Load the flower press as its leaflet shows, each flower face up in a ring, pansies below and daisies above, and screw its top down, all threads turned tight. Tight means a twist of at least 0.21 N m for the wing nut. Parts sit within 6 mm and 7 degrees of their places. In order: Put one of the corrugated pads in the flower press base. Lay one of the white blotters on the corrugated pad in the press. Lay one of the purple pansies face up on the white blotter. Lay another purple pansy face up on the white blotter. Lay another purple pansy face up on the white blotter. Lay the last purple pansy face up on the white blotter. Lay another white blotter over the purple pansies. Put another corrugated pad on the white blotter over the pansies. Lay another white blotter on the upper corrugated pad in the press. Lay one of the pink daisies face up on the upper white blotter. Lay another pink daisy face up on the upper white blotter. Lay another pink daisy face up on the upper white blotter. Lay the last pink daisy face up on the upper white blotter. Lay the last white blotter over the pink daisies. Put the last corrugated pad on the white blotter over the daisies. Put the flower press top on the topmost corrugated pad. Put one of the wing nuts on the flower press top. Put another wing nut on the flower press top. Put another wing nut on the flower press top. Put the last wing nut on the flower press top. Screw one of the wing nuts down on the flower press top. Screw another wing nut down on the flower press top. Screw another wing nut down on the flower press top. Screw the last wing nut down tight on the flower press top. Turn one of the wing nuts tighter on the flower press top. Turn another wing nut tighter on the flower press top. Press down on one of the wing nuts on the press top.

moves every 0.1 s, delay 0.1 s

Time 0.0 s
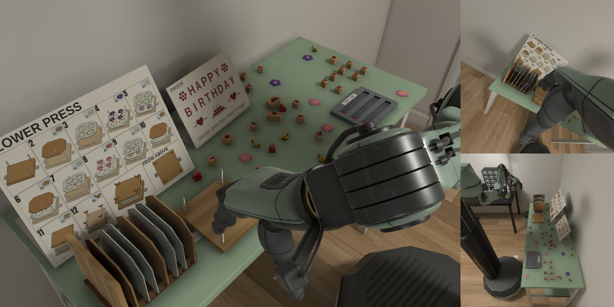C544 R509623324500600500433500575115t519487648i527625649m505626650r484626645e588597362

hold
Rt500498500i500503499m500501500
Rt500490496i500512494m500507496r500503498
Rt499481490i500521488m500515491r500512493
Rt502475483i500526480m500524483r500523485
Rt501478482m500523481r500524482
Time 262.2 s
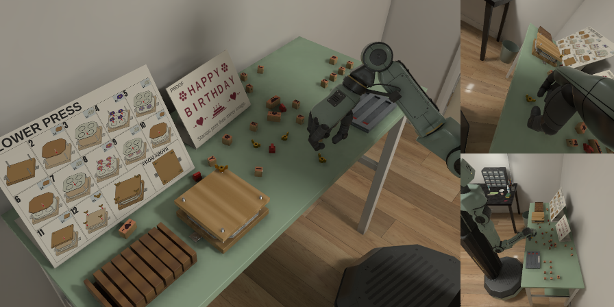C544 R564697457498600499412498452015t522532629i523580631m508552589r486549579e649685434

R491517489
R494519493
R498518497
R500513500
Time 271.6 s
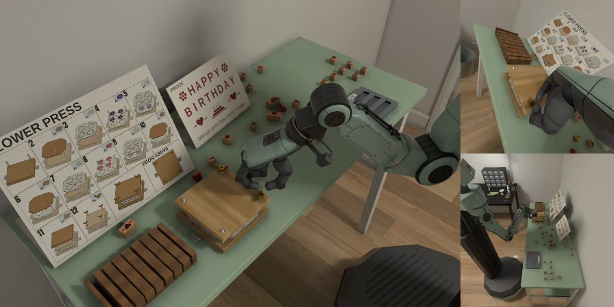C544 R517685410498600499400498510004t522538629i524569630m508554578r486551570e617679425

R521504544500513500500i499509500m500500507r500499506
R522505545500512500500t500497500m500500506r500499505
R522505545501511499500t500501500
R522506545501512499500
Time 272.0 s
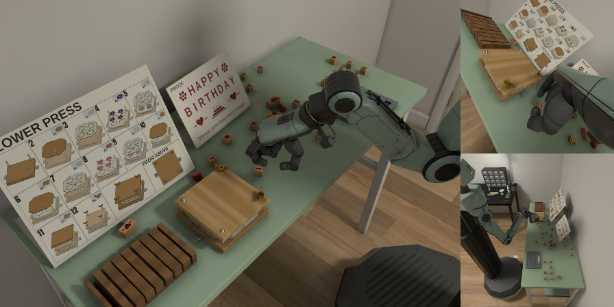C544 R527686431498600498405498531016t522531629i523580630m508553588r486549578e628682431

R522506545501512499500r500500501
R522506545501512500500
R521506545502512500500
R521507545502512499500
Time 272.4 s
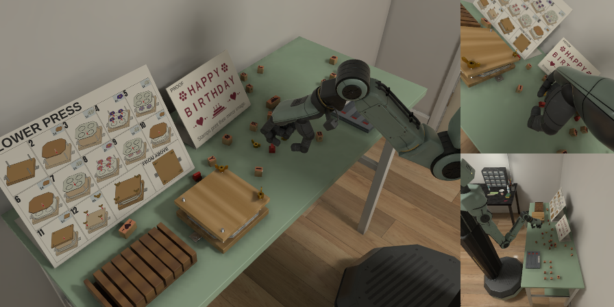C544 R537689451498600499412498547014t522533628i523580630m508553589r486549579e636684433

R520507544501512499500
R516510539501512500500
R510512532501511500500
R503513521501507500500
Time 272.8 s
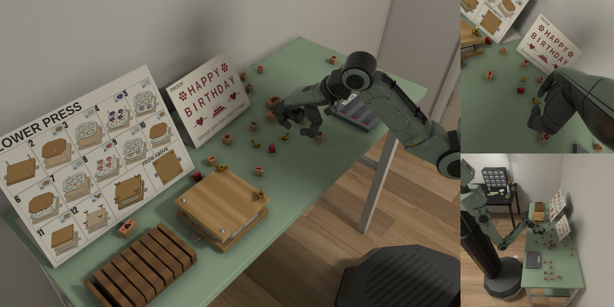C544 R545693469498600500422498562015t522533628i523580630m508553589r486549579e641685435

R498513512
R498509506
hold
R500500500
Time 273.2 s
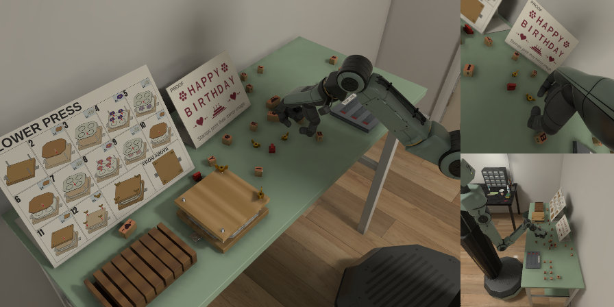C544 R545697474498600501424498565015t522533628i523580630m508553589r486549579e642685435

hold
hold
R491505503
R484511507
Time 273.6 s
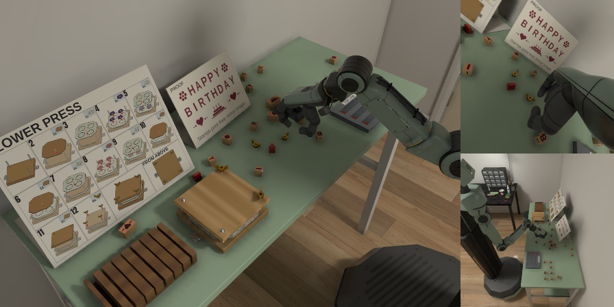C544 R545697474498600501424498565015t522533628i523580630m508553589r486549579e642685435

R485517507
R490520504
R495518502
R499514500
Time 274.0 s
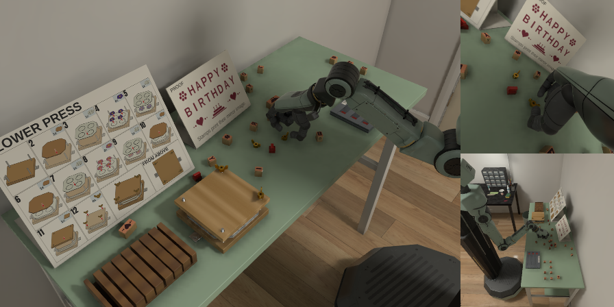C544 R539704477499600501424499565015t522533628i523580630m508553589r486549579e639684436

R500508500
hold
hold
hold
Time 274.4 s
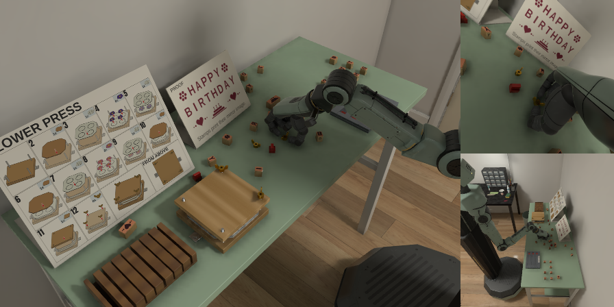C544 R538708477498600501424498565014t522533628i523580630m508553589r486549579e640685435

Rt500503500i500497500
Rt500505500i500495500
hold
Ri500495500
Ri500495500
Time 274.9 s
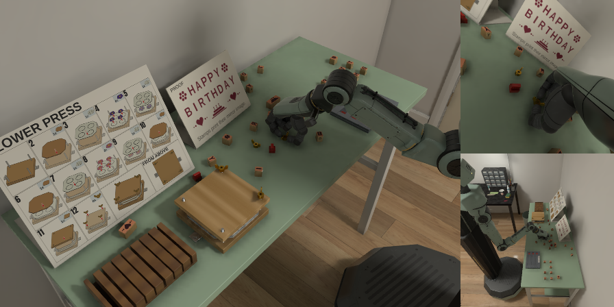C544 R538708477498600501424498565007t522537629i524575630m508553589r486549579e641685435

Rt500501500
Rt500502500i500495500
Rt500503500i500495500
Rt500503500i500498500
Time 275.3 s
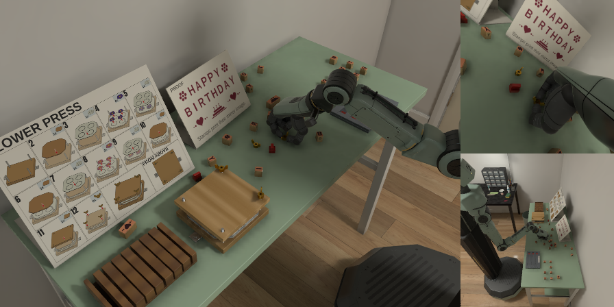C544 R538708477498600501424498565004t522539629i524570631m508553589r486549579e640685435

Rt500501499i500499499
Rt501504497i501497497m500500497r500500497
Rt501506496i501494496m500500496
R500499500t501506497i501494497r500500496
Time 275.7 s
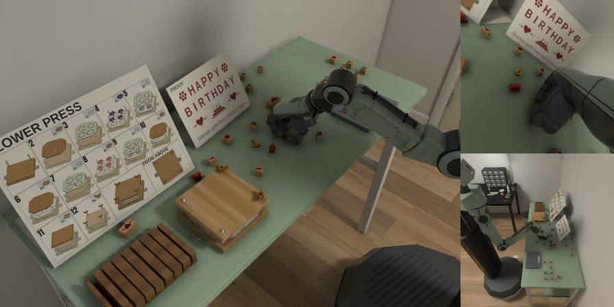C544 R538708477498600501424498565002t522540628i525569630m508553587r486549577e641685435

R500496500t501506498i501493498m500500496r500500497
R500493500m500500496r500500497
R500490500r500500497
R500487500t500507498i501493497m500500496r500501497
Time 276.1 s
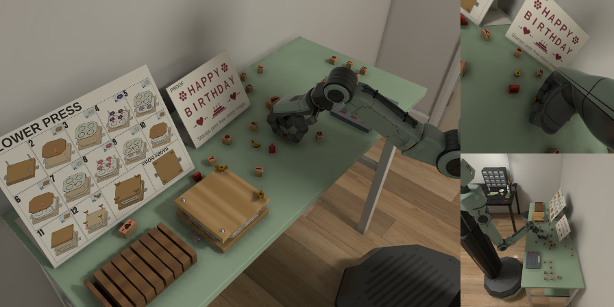C544 R538706477498600501424498565001t523540628i524568630m508553582r486549574e640685435

R500485500
R500486500m500500496r500501497
R500489500
R500494500m500501497r500501497
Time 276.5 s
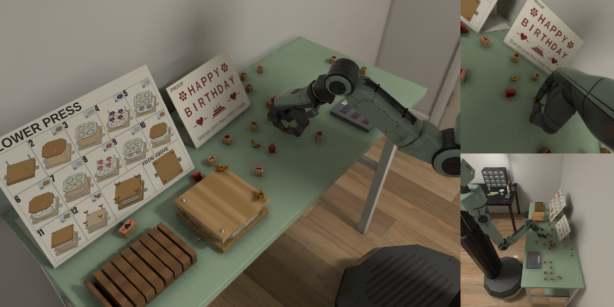C544 R538699477498600501424498565001t522541628i524568631m508553578r486550570e637684436

R500498500500500499500
hold
Rr500501499
hold
hold
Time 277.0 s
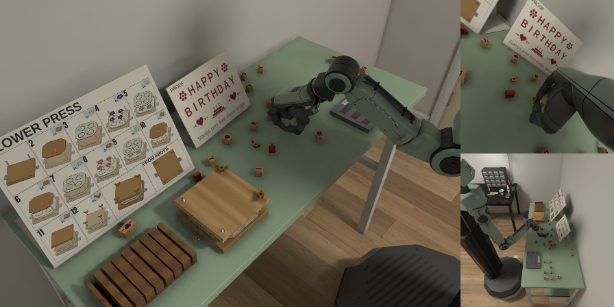C544 R538699477499600501424498565002t522541628i524568631m508554576r486551568e636684436

R491496491500502500500
R481491481499504499500
R472487473499506499500
R468486468500507499500
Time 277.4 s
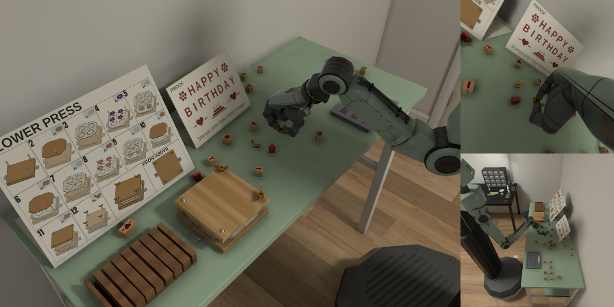C544 R533696471499600500427499569002t522541628i524568631m508554576r486552568e632683436

R467485466500507498500
R467484465499507498500
R466484465499507499500
R466484465499507499500
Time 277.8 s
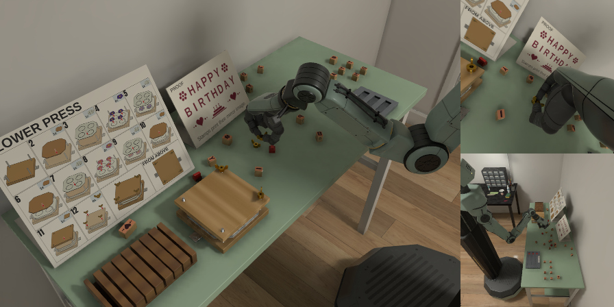C544 R518690456502600500436501576002t522541628i524568631m508554576r486552568e615678433

R467485465500507499500
R467486464500507499500
R467489463500507499500
R467491463500507500500
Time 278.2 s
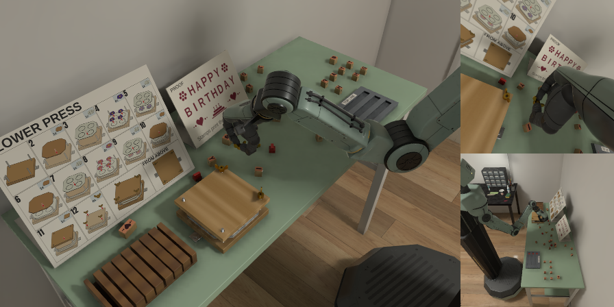C544 R502683438504600500446502584002t522541628i524568631m508554576r486552568e594667424

R467494463501506500500
R467497464501506500500
R468499465500506500500
R470500467500506500500t501507498i502492496
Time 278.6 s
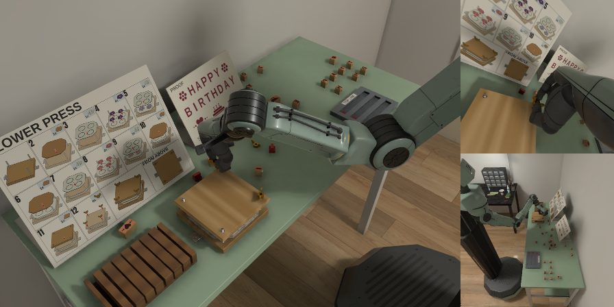C544 R487682422505600501455502589002t522541628i524568631m508554576r486552568e581654415

R474501470501505500500
R477501473501505501500
R480502478500505501500
R485502484501505500500
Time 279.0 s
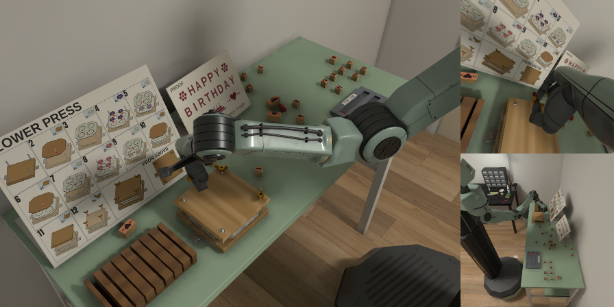C544 R478682411506600502462500592001t522541629i525568631m508554576r486552568e573643408

R491505490501505500500
R496511495
R499513499
hold
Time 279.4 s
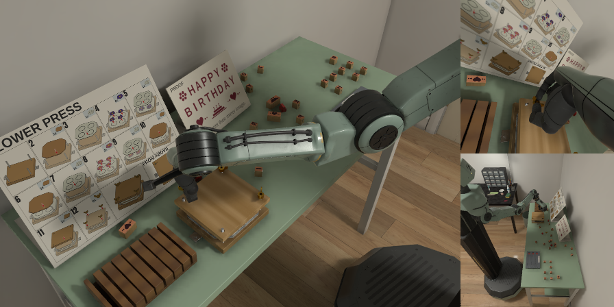C544 R475687407507600503467499594001t522541629i525568631m508554576r486552568e567633404

R500502501
hold
R500500500
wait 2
R498503499500500501500
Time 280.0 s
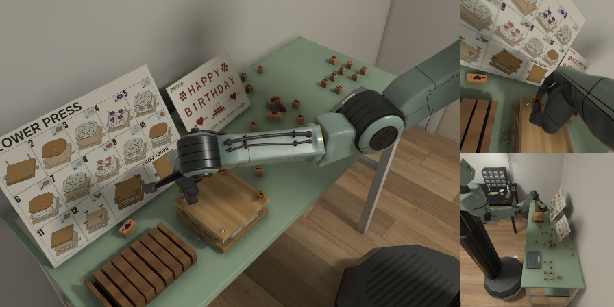C544 R474687407506600503467500594001t522541629i525568631m508554576r486552568e567633404

R496506499500500502500
R496506499
R496505499
R498505499
